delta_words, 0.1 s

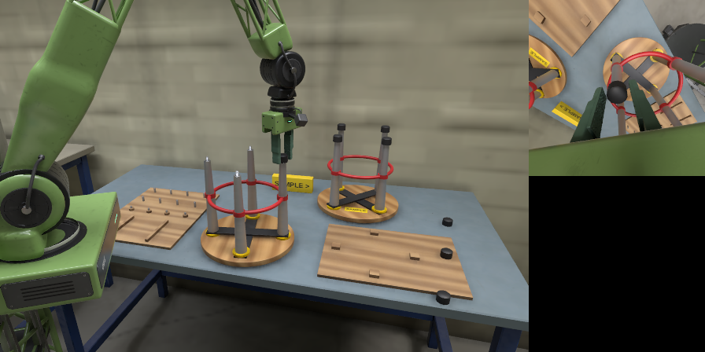R 43 333 939, 0 100 0, -68 0 -74, 38. Base. Camera 584, -1 37 93, 100 2 0

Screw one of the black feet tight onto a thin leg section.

R ccw 20 B500500500
